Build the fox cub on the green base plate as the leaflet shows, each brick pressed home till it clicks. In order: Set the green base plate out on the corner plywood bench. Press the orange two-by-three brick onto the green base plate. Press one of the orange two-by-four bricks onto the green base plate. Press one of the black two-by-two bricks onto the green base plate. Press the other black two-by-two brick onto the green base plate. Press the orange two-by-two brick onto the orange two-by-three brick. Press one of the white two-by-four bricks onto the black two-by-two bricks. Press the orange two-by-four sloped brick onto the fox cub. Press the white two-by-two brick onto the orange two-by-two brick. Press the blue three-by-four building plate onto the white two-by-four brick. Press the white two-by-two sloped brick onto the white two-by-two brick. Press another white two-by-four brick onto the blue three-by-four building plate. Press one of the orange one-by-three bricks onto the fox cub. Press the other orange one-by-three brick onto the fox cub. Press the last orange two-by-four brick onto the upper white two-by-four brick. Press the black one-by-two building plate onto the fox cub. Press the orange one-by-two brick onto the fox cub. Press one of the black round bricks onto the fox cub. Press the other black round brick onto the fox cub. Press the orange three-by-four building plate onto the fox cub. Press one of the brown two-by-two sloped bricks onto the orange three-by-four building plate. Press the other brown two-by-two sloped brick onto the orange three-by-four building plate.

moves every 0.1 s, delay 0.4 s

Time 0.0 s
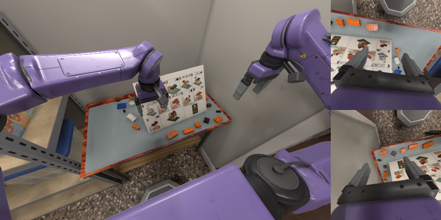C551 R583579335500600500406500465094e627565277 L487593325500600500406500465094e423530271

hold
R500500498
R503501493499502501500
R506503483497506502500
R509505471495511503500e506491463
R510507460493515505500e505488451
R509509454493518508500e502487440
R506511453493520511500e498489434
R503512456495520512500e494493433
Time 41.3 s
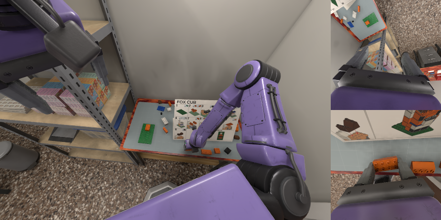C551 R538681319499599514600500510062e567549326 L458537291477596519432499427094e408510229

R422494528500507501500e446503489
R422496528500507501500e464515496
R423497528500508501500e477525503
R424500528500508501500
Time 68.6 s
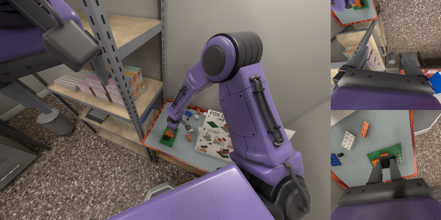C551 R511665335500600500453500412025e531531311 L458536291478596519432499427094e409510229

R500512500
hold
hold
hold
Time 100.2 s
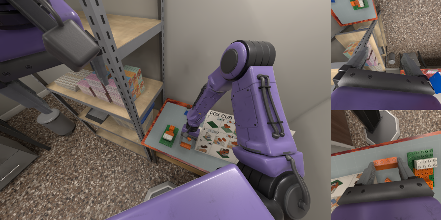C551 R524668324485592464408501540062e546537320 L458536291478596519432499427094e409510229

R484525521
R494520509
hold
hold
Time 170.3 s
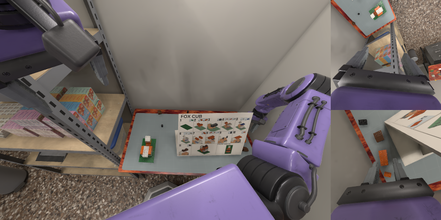C551 R638670337494596471404502527040e606556309 L458536291478596519432499427094e409510229

hold
hold
hold
hold
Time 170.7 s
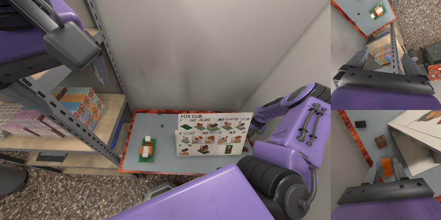C551 R638679333492597475405500531040e609560307 L458537291478596519432499427094e408510229

R500505499
R500510499
R500516499
R500518500
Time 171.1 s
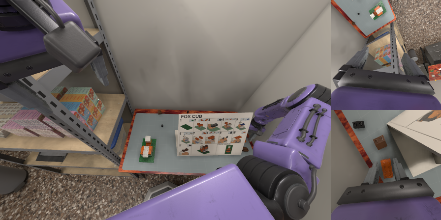C551 R638679333492597475405500531040e610560307 L458537291478596519432499427094e409510229

R500515500
R500510500
hold
hold
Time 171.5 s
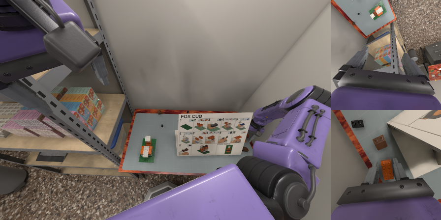C551 R638683332492597475405500531040e610563307 L458537291478596519432499427094e409510229

hold
R500500499500500500460
hold
hold
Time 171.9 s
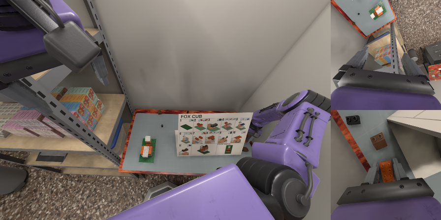C551 R638686333492597475405500531040e610566307 L458537291478596519432499427094e409510229

hold
hold
hold
R500486503495494501500
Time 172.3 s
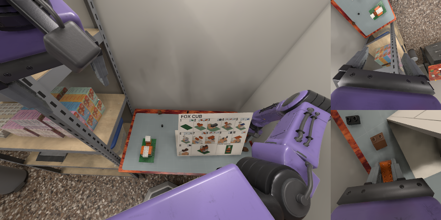C551 R638686332492597475405500531030e610566307 L458537291478596519432499427094e409510229

R500472507490488503500
R501459514486481504500
R502454517485478504500
R502451522487478503500
R502450526491479501500
R500450531496483499500
R498450536501486498500
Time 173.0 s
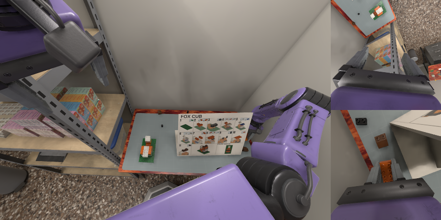C551 R638677335493593464402500517030e607563310 L458537291478596519432499427094e409510229

R492451540507491496500
R485451543513496494500
R471452544518502494500e484453492
R458453543520507494500e480450489
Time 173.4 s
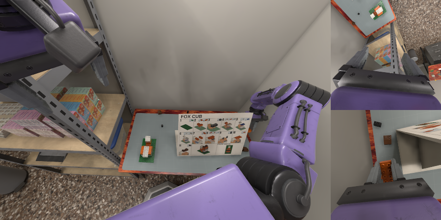C551 R638661344502590455400499495030e602558313 L458537291478596519432499427094e409510229

R443458538519509497500
R433464531517510499500
R425472523514509501500
R421479517511506502500
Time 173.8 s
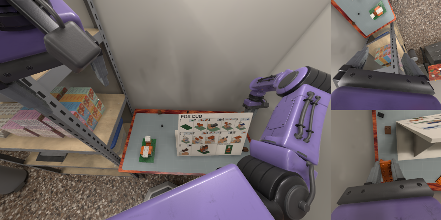C551 R632645358509595469401507491030e596544311 L458537291478596519432499427094e409510229

R418485511507501502500
R416490506504494502500
R416496500499486501500e466486501
R417500496496479500500e467492505
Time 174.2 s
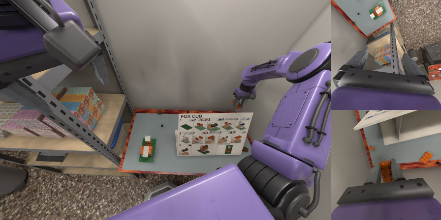C551 R610633369509599487400509503030e586529308 L458536291478596519432499427094e409510229

R418505491492472499500
R419508488490467499500
R420511484488463499500
R421513482488461498500
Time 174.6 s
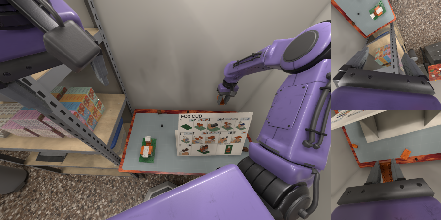C551 R583629370508599492400508496030e573523308 L458536291478596519432499427094e409510229

R422514480489461498500
R423515478491462498500
R426515476494467499500
R429515474496472499500e462509501
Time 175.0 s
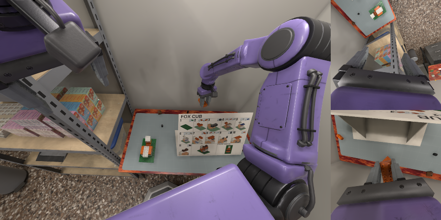C551 R555632366515598485409507458030e561525312 L458537291478596519432499427094e409510229

R432517471499477500500
R433519467500481501500
R436523461501485502500
R438526456501489502500
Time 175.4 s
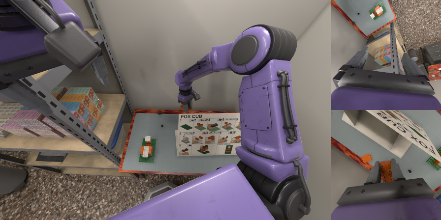C551 R527638357525596485438504422030e546528314 L458537291478596519432499427094e409510229

R442530450500491503500
R446533446499491503500
R450534443498488503500
R454533442498483503500e471520495
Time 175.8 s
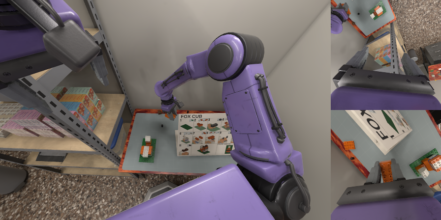C551 R505645345527596490454504411030e532531311 L458536291478596519432499427094e409510229

R459529445498478502500e480523502
R464526451499475501500e487527508
R473523464499478501500e491526509
R482521477499484501500e493525509
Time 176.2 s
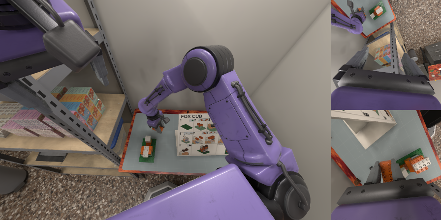C551 R490655329526596492464502407030e519536307 L458536291478596519432499427094e409510229

R491515489e497517507
R496508495e499509504
R499503499500499500500e500503501
hold
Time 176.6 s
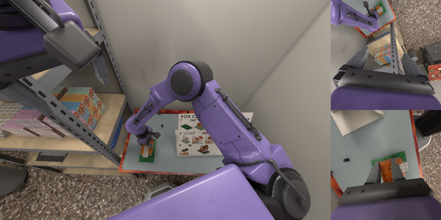C551 R479664314526596498490500401030e515545310 L458537291478596519432499427094e409510229

hold
hold
hold
hold
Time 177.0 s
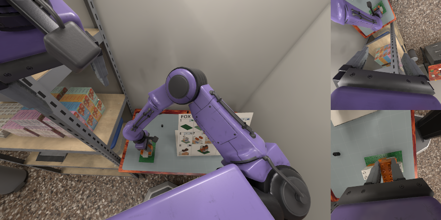C551 R477667312526597498495500400030e515547311 L458536291478596519432499427094e409510229

hold
R500501499e502503503
R499502499500499500500e503505505
Re504506506
R500502501
R500504500
R500505500e501506503
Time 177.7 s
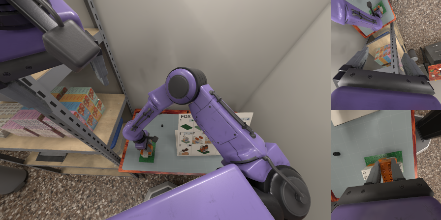C551 R477667311526596498495499400030e515548312 L458536291478596519432499427094e409510229

R500504500
hold
hold
hold
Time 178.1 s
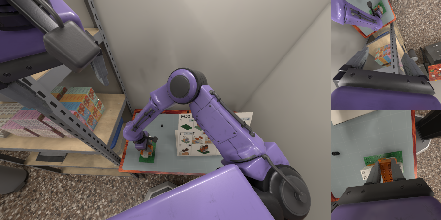C551 R477667312526597499496500400030e516550313 L458537291478596519432499427094e409510229

R500502500
R500501501500500500510
R500501501500500500507
hold
hold
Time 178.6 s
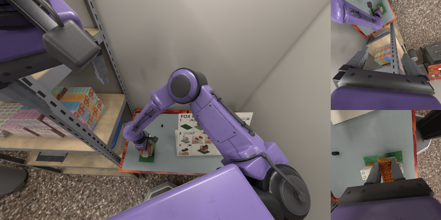C551 R477667312526597499496500400030e516550314 L458536291478596519432499427094e409510229

R500499500
hold
hold
hold
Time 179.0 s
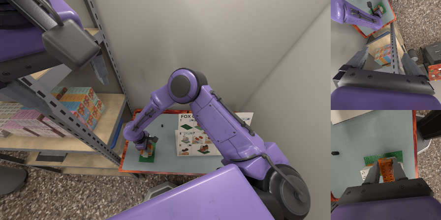C551 R477668312526597499496500400037e516550313 L458536291478596519432499427094e409510229

R500491500
R498483500500500502500
R488485501501500514500
R478493501502500526474
R479499501501500525500
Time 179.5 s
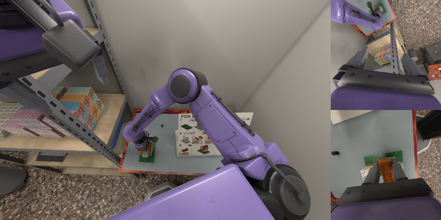C551 R477666312526597499496500400037e516549313 L458536291478596519432499427094e409510229

hold
R495500500500500506500
R499501499
R499503499
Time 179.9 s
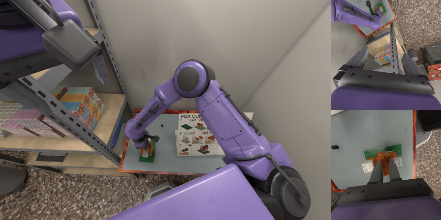C551 R471664312505600500496500400011e522544314 L458536291478596519432499427094e409510229

R500506500
R500511500
R501514500e496511503
R501515500
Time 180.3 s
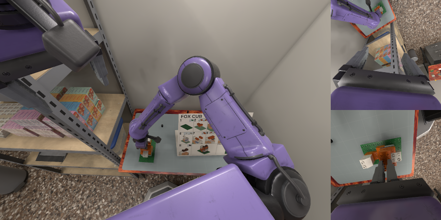C551 R470664312500600500496500400011e523543314 L458536291478596519432499427094e409510229

hold
hold
hold
hold
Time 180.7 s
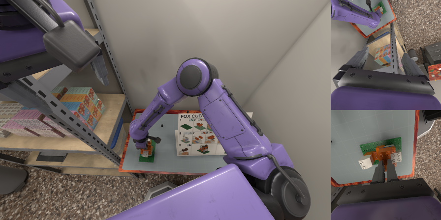C551 R470665313500600501496501400011e522545316 L458536291478595520432499427094e408510230

R500505501
R500498501
R500497501
R500496500
R500497499
hold
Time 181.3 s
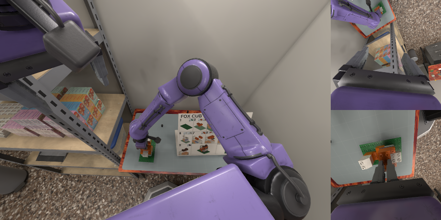C551 R470665313500600500496500400011e522545316 L458536291478595520432499427094e409510230

hold
hold
R513495499501501499500
R528489497501504499500
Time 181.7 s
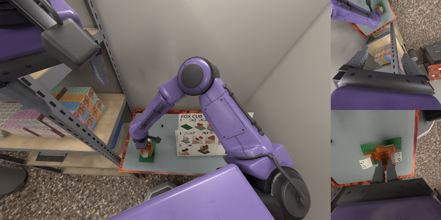C551 R470664312500600500496500400011e522544315 L458536291478596519432499427094e409510229

R547483493500514499500
R561480489499525500500e528460488
R570480487498536500500e532458485
R575482487497542499540
